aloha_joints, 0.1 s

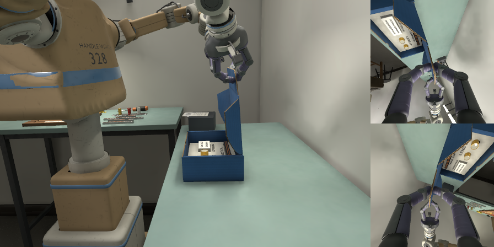R joints 113 40 -107 105 -37 15 -21, 460 -92 268, 24 65 -72, -95 -1 -32, 0, tips 0 -7 146, 0 7 146. L joints 113 39 -107 106 -37 14 -19, 459 86 268, 24 -64 -73, 95 0 32, 0, tips 0 8 145, 0 -7 145. Torso joints 556. Base. Camera 382 -760 320, -8 97 -24, 100 7 -5
[1.977, 0.676, -1.874, 1.846, -0.654, 0.247, -0.335, 0.00, 0.000, 0.008, 0.145, 0.000, -0.007, 0.145, 1.975, 0.691, -1.875, 1.838, -0.654, 0.268, -0.358, 0.00, 0.000, -0.007, 0.146, 0.000, 0.007, 0.146, 0.556, 0.000, 0.000, 0.000]

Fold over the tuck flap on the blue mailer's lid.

[1.964, 0.758, -1.918, 2.067, -0.548, -0.065, -0.434, 0.00, 0.000, -0.004, 0.140, 0.000, 0.009, 0.137, 1.962, 0.776, -1.917, 2.068, -0.548, -0.051, -0.457, 0.00, 0.000, 0.005, 0.139, 0.000, -0.011, 0.137, 0.555, 0.000, 0.000, 0.000]
